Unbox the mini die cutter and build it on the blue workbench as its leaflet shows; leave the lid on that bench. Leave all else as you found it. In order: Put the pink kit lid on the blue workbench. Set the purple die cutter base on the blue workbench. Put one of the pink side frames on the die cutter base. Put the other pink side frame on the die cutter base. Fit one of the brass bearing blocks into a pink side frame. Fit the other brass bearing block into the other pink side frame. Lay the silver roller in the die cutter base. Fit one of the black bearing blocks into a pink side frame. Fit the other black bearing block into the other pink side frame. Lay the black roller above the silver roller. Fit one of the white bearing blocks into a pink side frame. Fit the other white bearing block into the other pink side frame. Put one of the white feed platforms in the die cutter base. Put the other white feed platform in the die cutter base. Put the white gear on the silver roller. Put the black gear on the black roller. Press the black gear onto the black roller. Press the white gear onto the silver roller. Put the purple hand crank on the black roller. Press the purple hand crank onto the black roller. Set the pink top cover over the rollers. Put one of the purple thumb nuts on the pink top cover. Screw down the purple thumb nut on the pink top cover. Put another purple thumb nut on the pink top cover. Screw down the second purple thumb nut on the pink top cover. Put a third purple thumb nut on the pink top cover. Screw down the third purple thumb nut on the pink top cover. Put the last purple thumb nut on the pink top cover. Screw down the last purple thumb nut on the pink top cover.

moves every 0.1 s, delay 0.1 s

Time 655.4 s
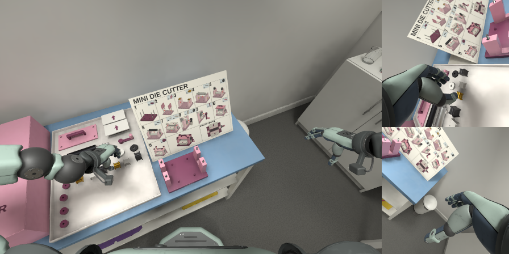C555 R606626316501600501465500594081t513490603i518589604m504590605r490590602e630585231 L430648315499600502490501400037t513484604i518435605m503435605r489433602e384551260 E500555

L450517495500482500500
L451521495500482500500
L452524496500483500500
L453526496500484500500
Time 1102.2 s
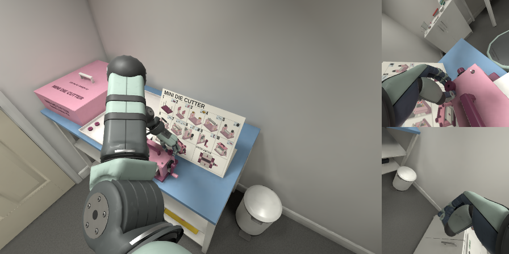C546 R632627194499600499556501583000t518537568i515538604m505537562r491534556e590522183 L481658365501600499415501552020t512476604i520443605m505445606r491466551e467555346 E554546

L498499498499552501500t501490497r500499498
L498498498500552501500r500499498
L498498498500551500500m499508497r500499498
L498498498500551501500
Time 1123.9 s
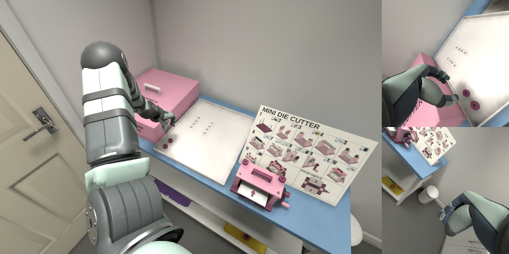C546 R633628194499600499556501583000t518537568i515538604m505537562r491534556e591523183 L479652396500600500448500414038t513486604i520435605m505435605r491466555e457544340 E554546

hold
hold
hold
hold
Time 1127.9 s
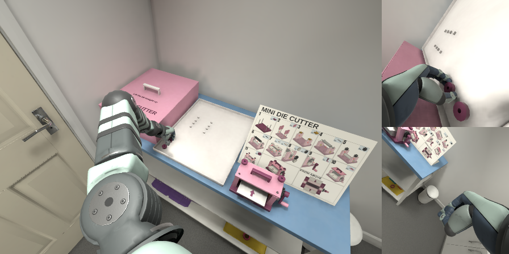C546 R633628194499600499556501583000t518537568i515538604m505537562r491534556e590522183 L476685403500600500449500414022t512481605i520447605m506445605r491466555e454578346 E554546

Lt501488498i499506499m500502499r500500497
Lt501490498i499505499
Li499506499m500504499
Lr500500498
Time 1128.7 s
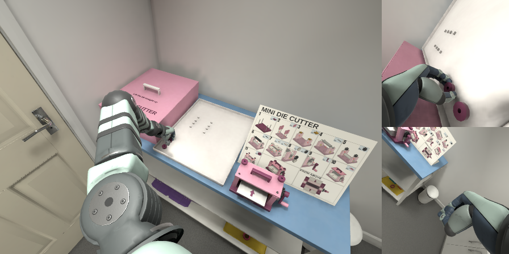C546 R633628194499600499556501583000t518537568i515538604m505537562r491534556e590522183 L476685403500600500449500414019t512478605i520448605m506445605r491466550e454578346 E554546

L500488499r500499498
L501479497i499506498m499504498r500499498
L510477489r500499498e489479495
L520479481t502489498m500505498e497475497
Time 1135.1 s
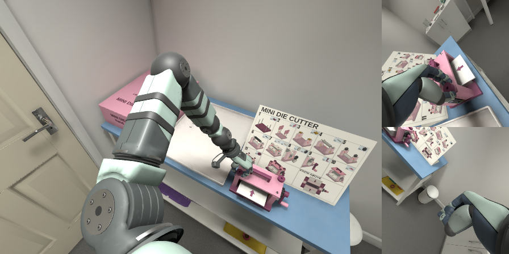C546 R632628194499600499556501583000t518537568i515538604m505537562r491534556e590522183 L552658338501600499410501545018t511478604i520449605m505445605r491464547e493551343 E554546

L497500499500549500500
L497500499500550500500
L497499499501551501500
L497499499501551501500t503487497
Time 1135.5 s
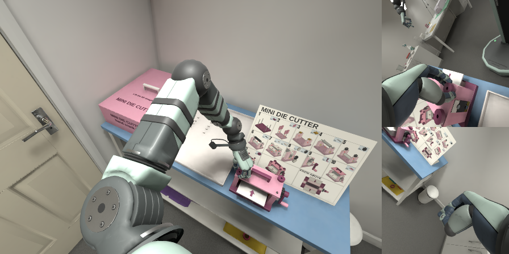C546 R632628194499600499556501583000t518537568i515538604m505537562r491534556e590522183 L552659338501600499464501593018t510478604i520449605m505445605r491464547e507555339 E554546

L497499499500551500500t502490498i499505499
L497499499500551500500t501496500i500502500m500501500
L498498499501548500500t499500500i500499500m500499500
L498498499501533501500
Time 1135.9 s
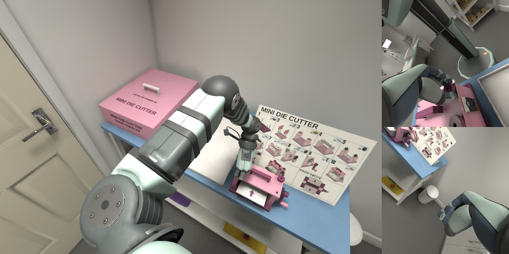C546 R632628194499600499556501583000t518537568i515538604m505537562r491534556e589522183 L551659338501600499537501593021t511480605i521449605m505445605r491464547e523560330 E554546

L499499499500516500500t499499499i500498500m500498500
L499499499500505500500t499499499i500498500m500498500
Lt498501499i500496500m500496500
Lt499504499i500491500m500493500r500501502
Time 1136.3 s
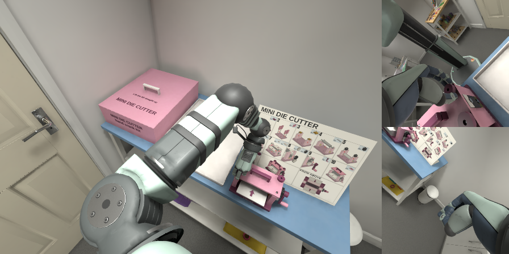C546 R632628194499600499556501583000t518537568i515538604m505537562r491534556e590522183 L551659338501600499550501586025t511482605i520447605m505443605r491464547e526561328 E554546

Lt500504499i500491500m500495500r500502505
Lr500502506
L499500500500496500500t501500500r500501505
L499500500500477499500m501499500r500500504
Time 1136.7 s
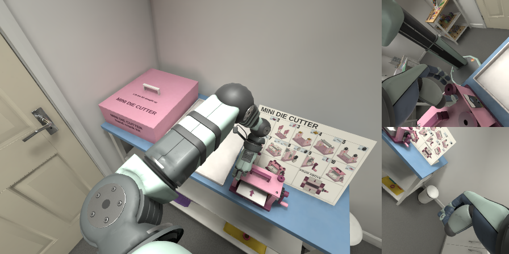C546 R632628194499600499556501583000t518537568i515538604m505537562r491534556e589522183 L551659338500600499548501588035t511486604i520438605m505438605r491466553e526561328 E554546

L499500501500456499500t501498501
L498499501499446500500
L499499501499445500500e456489524
L500499500499445499500
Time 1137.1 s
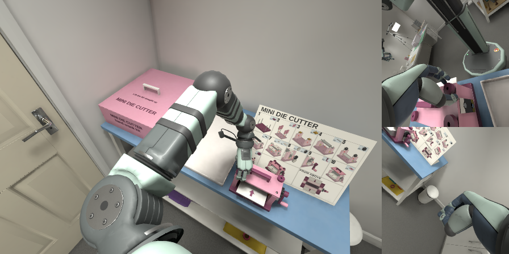C546 R632628194499600499556501583000t518537568i515538604m505537562r491534556e590522183 L551658339500600499478501597034t512484605i520438605m506437605r491466555e510557338 E554546

L500499500500446500500
L501499500500447500500
L501499499500448500500
L500500499500450500500
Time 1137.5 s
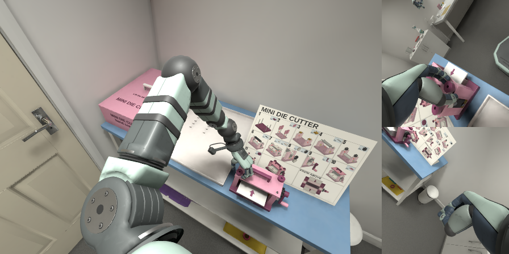C546 R632628194499600499556501583000t518537568i515538604m505537562r491534556e590522183 L552658339500600499415501552034t512484605i520438605m506437605r491466555e494551343 E554546

L500500500500452500500e479497504
L499500501500453500500
L499499501500455500500
L500499500500460500500
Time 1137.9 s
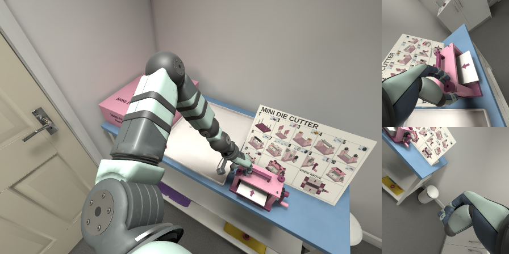C546 R632628194499600499556501583000t518537568i515538604m505537562r491534556e590522183 L552658339500600498401500485034t512484605i520438605m506437605r491466555e489550344 E554546

L500499500501465500500
L500499500501469500500
L500499500500472500500
L499499500500475500500
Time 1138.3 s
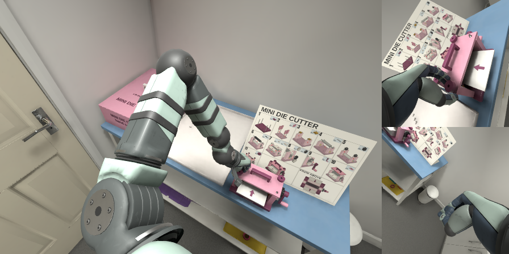C546 R632628194499600499556501583000t518537568i515538604m505537562r491534556e590522183 L552658339500600499419499441034t512484605i520438605m506437605r491466555e498548341 E554546

L499499500500477500500t500498500i499501500m500502500
L499499500500477500500t500495500i499504500m500505500
L499500500500476500500
L499499500500475500500t500495500i500504500m500505500
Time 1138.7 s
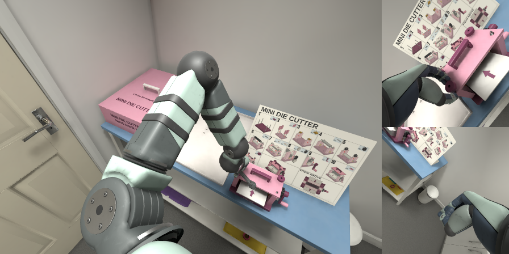C546 R632628194499600499556501583000t518537568i515538604m505537562r491534556e590522183 L552658339500600498443499418027t512480605i520441605m506441605r491466555e510548335 E554546

L499499500500475500500t500495500i500504500m500505500
L499499500501481500500t500495500i500504500m500505500
L499499500501490500500t501500500i500504500m500505500
L498500500500505500500t502496499i500501500m500501499
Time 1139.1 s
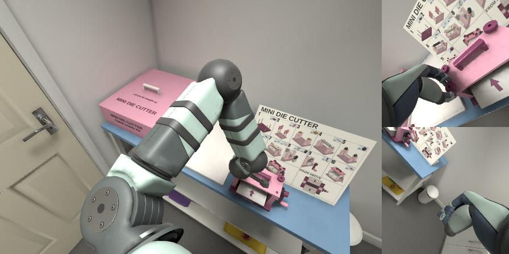C546 R632628194499600499556501583000t518537568i515538604m505537562r491534556e589522184 L552658339500600499467499406022t511479605i520444605m506445606r491466555e518549330 E554546

L498500500499519500500t503491497i500502499m499503498r500500499e479499514
L498500500499524500500t503486496i499504498m499505497r500500497
L499500500500523499500t501487496i499506498
L499500500500522499500t500488497
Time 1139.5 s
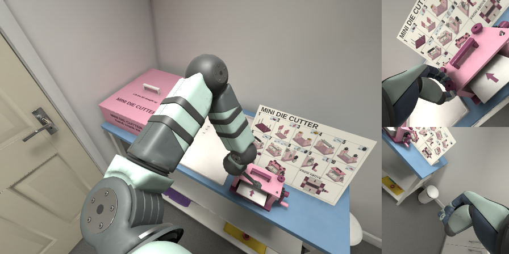C546 R632628194499600499556501583000t518537568i515538604m505537562r491534556e590522183 L552658339500600499440499420019t514476604i520443605m505446604r491466553e509548336 E554546

L500500499500522500500t499489497r500500498
L500499499500522500500r500500498
L499500499500522500500t499489497r500500498
L499500499500524499500
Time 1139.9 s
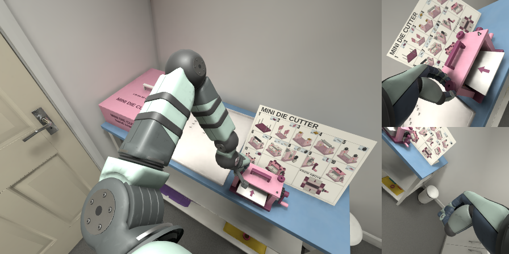C546 R632628194499600499556501583000t518537568i515538604m505537562r491534556e590522183 L552658339500600499418499442019t513476604i520443605m505446604r491466551e498548341 E554546

L499499499500526499500r500499498e476506509
L499500499500530500500
L499500499500534500500
L499499498500539500500r500499498
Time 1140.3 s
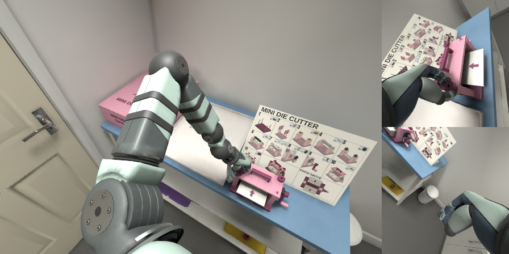C546 R632628194499600499556501583000t518537568i515538604m505537562r491534556e590522183 L552658339500600499402500482019t512476604i520443605m505445604r491465549e489550344 E554546

L499499498500542499500
L499500498500545499500
L499499498501546500500
L498499498501547500500
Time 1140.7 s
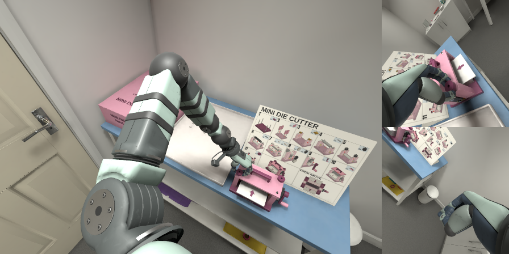C546 R632628194499600499556501583000t518537568i515538604m505537562r491534556e590522183 L553658339501600499411501546019t512476604i520443605m505445605r491464547e493551343 E554546

L498499498500547500500
L498499498500549500500
L498498498500551500500
L498498499500551501500
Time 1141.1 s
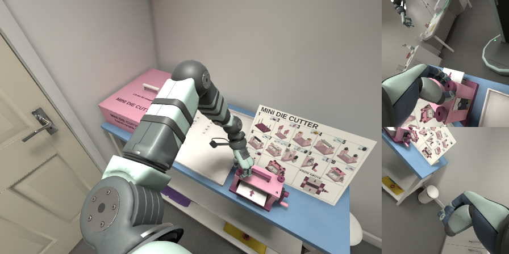C546 R632628194499600499556501583000t518537568i515538604m505537562r491534556e589522183 L552658339502600499464501593019t511476604i520443605m505445605r491464547e507556340 E554546

L498498499501551501500t500492498i500505499m501504499
L497498499501551500500t500497500i500502500m500502500
L497497499500548500500t500501500i500499500m500500499
L498498500500532501500m500500499
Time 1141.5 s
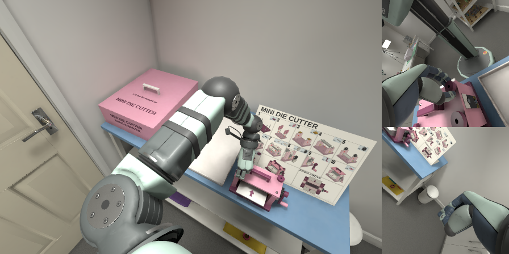C546 R632628194499600499556501583000t518537568i515538604m505537562r491534556e589522183 L552658339501600499538501593021t511477604i520443605m505445605r491464547e522561331 E554546

L498498500500515500500m500499500
L498499500500505500500t500501500i500499500m500499500
Lt500503500i500497500m500497500
Lt501506500i500495500m500494500r500501502
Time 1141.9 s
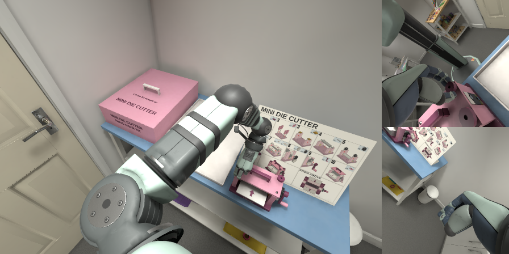C546 R632628194499600499556501583000t518537568i515538604m505537562r491534556e590522183 L552658339500600498550501586024t511479604i520441605m505443605r491464547e526562328 E554546

Lm500493500r500501504
Li500498500m500496500r500500505
L498500499500496499500r500501505
L498500499500477499500r500501504
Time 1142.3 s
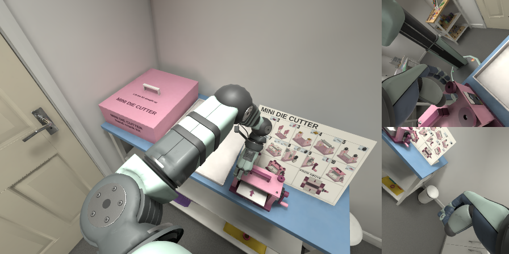C546 R632628194499600499556501583000t518537568i515538604m505537562r491534556e589522183 L552658339501600498548501588034t512484604i520438605m505437605r491465552e525562329 E554546

L498500499500456500500r500501503
L498500500500447500500e458489527
L498500500499445500500r500500501
L498500499499445500500
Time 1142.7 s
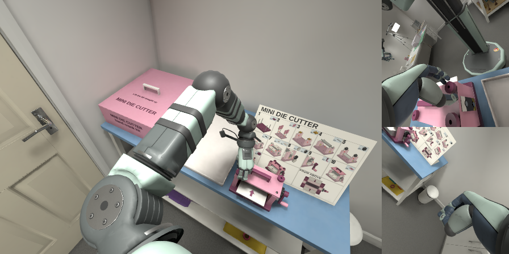C546 R632628194499600499556501583000t518537568i515538604m505537562r491534556e589522183 L552658339500600499478501598034t512484604i520438605m505437605r491466555e509557339 E554546

L499500499500445500500
L499500499500446500500
L499500499500448500500
L499500500500450500500
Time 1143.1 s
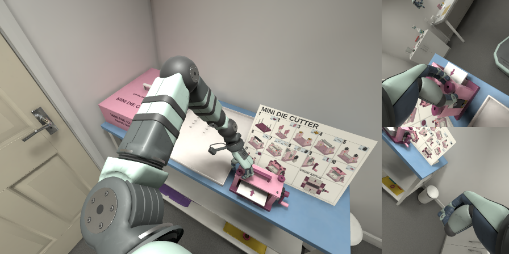C546 R632628194499600499556501583000t518537568i515538604m505537562r491534556e590522183 L552658339500600499415501552034t512484604i520438605m505437605r491466555e493552344 E554546

L500499500500451500500
L500499500500453500500
L500500500501455500500
L500500501501460500500
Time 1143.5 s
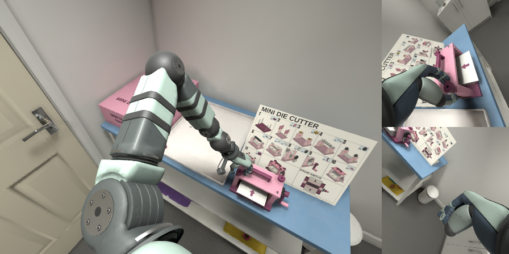C546 R632627194499600499556501583000t518537568i515538604m505537562r491534556e590522183 L552658339500600498401500484034t512484604i520438605m505437605r491466555e489550344 E554546

L499499501500465500500
L499499500500470500500
L499499499500473500500e525497492
L500499500500475500500
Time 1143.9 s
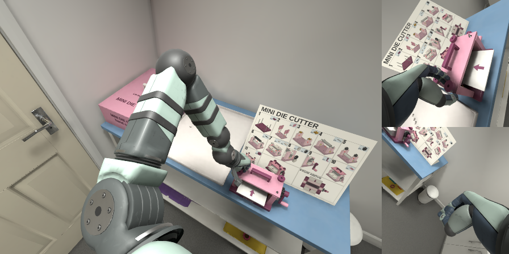C546 R632628194499600499556501583000t518537568i515538604m505537562r491534556e590522183 L552658339500600498419499442034t512484604i520438605m505437605r491466555e497549341 E554546

L500499500500476500500t500499500i500501500m501501500
L499499500501476500500t500495500i500504500m501504500
L499499500501476500500
L499499500500475500500i500504500m500504500
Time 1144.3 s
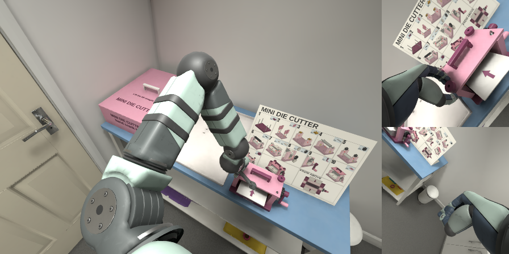C546 R632628194499600499556501583000t518537568i515538604m505537562r491534556e590522183 L552658339500600499444499417028t512481604i520440605m506440605r491466555e510548335 E554546

L499499500500475500500t500496500i500504500m500504500
L499499501500481500500i500504500m500504500
L498500500500491500500t500496500i500504500m500504500
L498500500500506500500t501501500i500499500m500504500e493502506
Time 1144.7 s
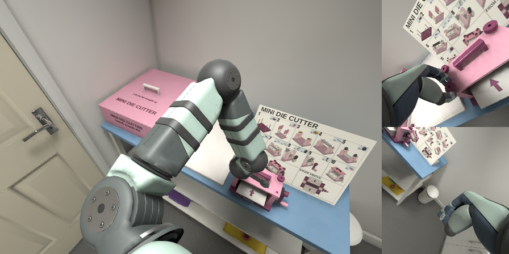C546 R632628194499600499556501583000t518537568i515538604m505537562r491534556e589522184 L552658339500600499467499406022t512479604i520444605m506444605r491466555e518550331 E554546

L498500500500519500500m500504500
L498500501500523499500t501496499i500503499m500501499
L498500500500523499500t501490498i499506499m500503499r500500498
L499500499500522500500t500492498i500505499m500501499
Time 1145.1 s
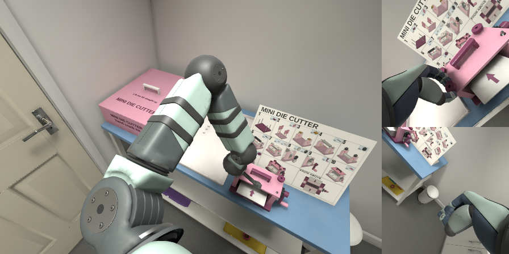C546 R632628194499600499556501583000t518537568i515538604m505537562r491534556e590522183 L552658339501600499440500420020t513477604i520444605m506446605r491466555e508549337 E554546

L500500499500522500500t500492498i499505499m500502499r500500497
L499500498500522500500m500503499
L499500498500522500500r500500498
L499500498499524500500r500500498
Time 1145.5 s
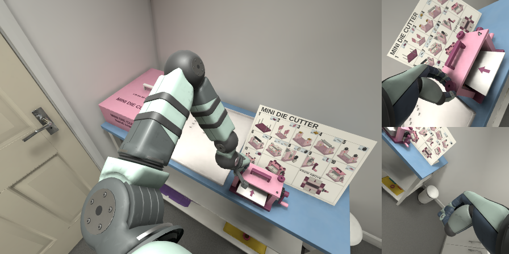C546 R632628194499600499556501583000t518537568i515538604m505537562r491534556e590522183 L552658339500600499418500442019t512477604i520444605m506446605r491466552e497549341 E554546

L499500498499526500500t501491498i500506499r500500498
L499500498500530500500t502490498i499507499m499504499r500500498e480507507
L499500498500534500500t502489497i499508498m499505498r500499498
L499500498500539499500r500499498
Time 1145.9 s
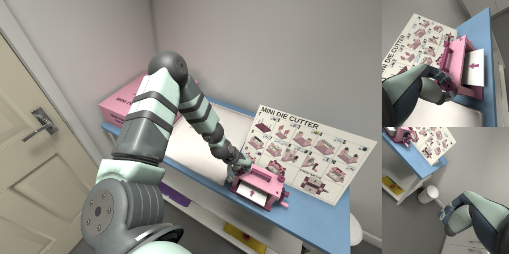C546 R632628194499600499556501583000t518537568i515538604m505537562r491534556e590522183 L552658339500600499402500482019t512476604i520444606m505446605r491466549e488551344 E554546

L499500498500543499500r500499498
L498500498500545500500
L498500498501546500500
L498499498501546500500r500499499
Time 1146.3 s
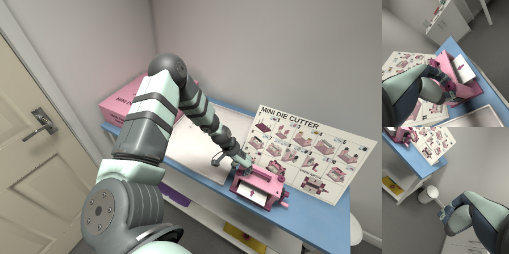C546 R632628194499600499556501583000t518537568i515538604m505537562r491534556e590522183 L552658339501600499411502546019t512476604i520444605m504446604r491465548e492552344 E554546

L498499498501548501500
L498499498500550501500
L498499498500550501500
L498499499501551500500
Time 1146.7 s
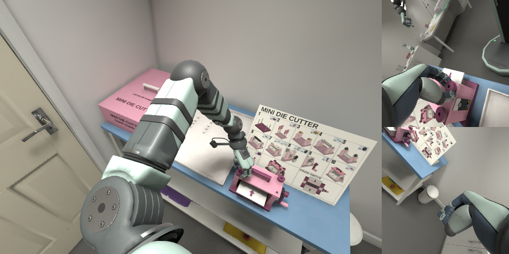C546 R632628194499600499556501583000t518537568i515538604m505537562r491534556e589522183 L552658339501600499464502593019t512476604i520444605m504446604r491464547e506556340 E554546

L498498499501552500500t502492498i499506498m500503499
L498498499501551501500t501497500i500502500m500501500
L498498499501548501500t500501500i500499500m500499500
L498498500501533500500
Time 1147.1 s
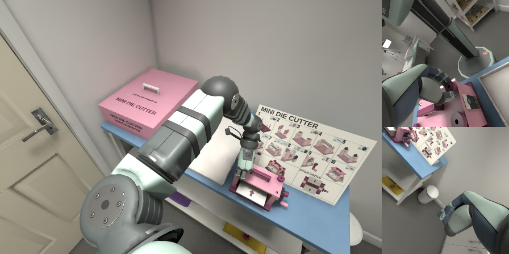C546 R632628194499600499556501583000t518537568i515538604m505537562r491534556e589522183 L552658339501600499537501593021t512478604i520443606m504446605r491464547e522561331 E554546

L498498500500515500500i500499500m500499500
L498499500500505500500t500501500i500499500m500499500
Lt500503500i500497500m500497500
Lt500506500i500495500m500493500r500501502
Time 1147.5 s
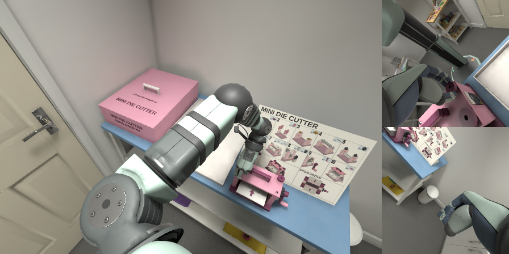C546 R632628194499600499556501583000t518537568i515538604m505537562r491534556e589522183 L552658339501600498550501586025t512479604i520441606m504443605r491464547e526562328 E554546

Lm501492500r500501504
Lt501503500m501495500r500501504
L499499500500496500500m501499500r500501505
L498500500500477500500r500501504
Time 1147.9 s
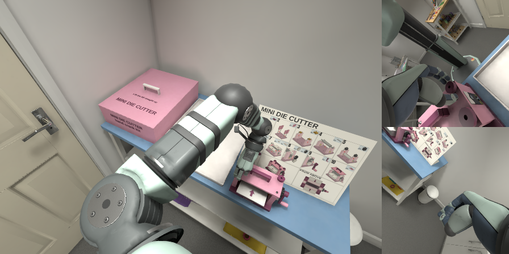C546 R632628194499600499556501583000t518537568i515538604m505537562r491534556e589522183 L552658339501600499548501588035t512484604i520437606m505437605r491465551e525562329 E554546

L498501499500456500500r500501504
L497501500500446500500
L497500500499445499500e455488524
L498499499499445499500
